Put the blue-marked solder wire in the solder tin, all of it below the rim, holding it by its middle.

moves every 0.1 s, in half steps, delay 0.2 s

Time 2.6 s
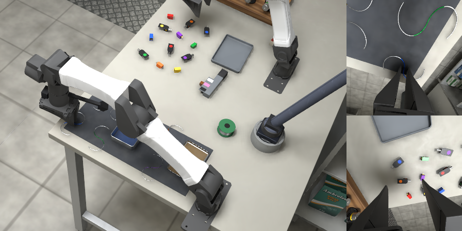C555 R563783560502600498451500413075 L462808450495600503469501405014

hold
L505522496496500495500
L505528496496500495497
L507528500
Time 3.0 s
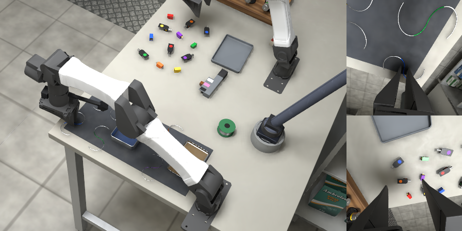C555 R563783560502600498451500413075 L462808450495600503469501405014

L507528500496500495497
hold
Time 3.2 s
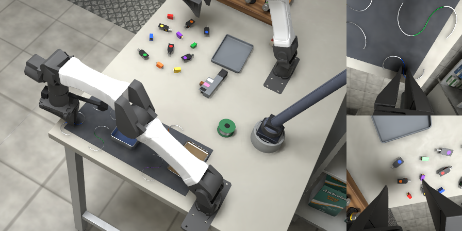C555 R563783560502600498451500413075 L462808450495600503469501405011

L506528495495500494497
hold
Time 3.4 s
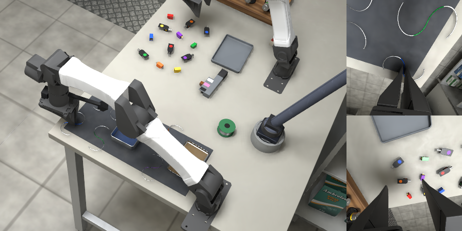C555 R563783560502600498451500413075 L462808450495600503469501405007

L507522500496500495500
L503500500500500500500
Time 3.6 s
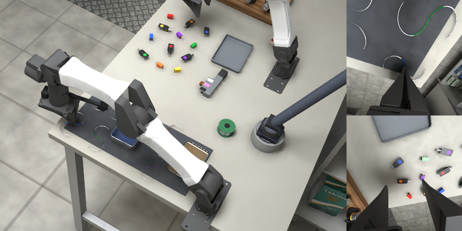C555 R563783560502600498451500413075 L462808450495600502469501405001

L501474502504500505500
L504446505507500512500
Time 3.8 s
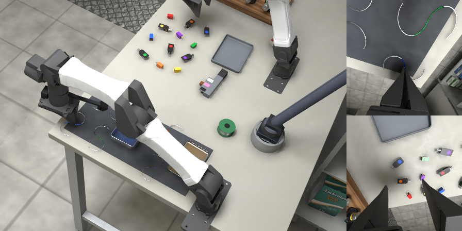C555 R563783560502600498451500413075 L462808450495600502469501405001

L502424506510500517500
L500428507512500516500
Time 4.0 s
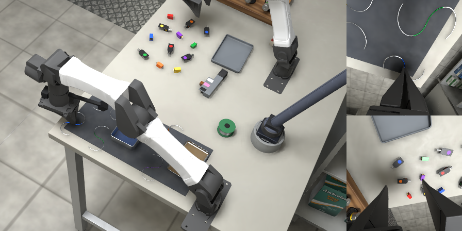C555 R563783560502600498451500413075 L463807450494600503468501405001

L499448506508500511500
L502476503
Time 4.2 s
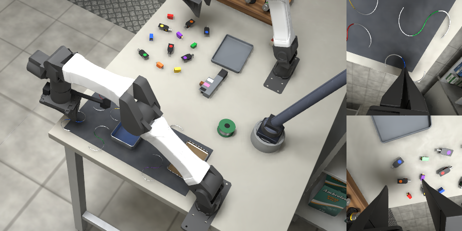C555 R563783560502600498451500413075 L463801450490599505469502405001

L503492500501500502500
hold
